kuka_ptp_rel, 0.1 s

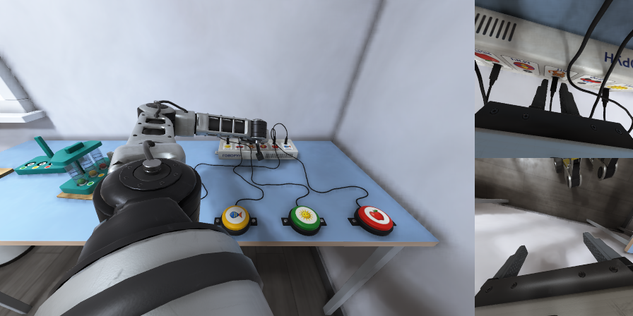R joints -10 124 33 108 -51 97 -146, 342 -316 263, 0 0 -100, 0 100 0, 110. L joints 79 91 -92 102 -149 71 -88, 421 637 68, 36 74 -58, -90 44 0, 24. Torso joints 239. Base. Head 64 33. Camera 79 80 393, 37 75 -54, 90 -44 0

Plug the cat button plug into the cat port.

L: PTP_REL {A1 0.02, A2 0.02, A3 0.01, A4 0.05, A5 -0.01, A6 0.03, A7 0.00}
L: GRIP(27.6)
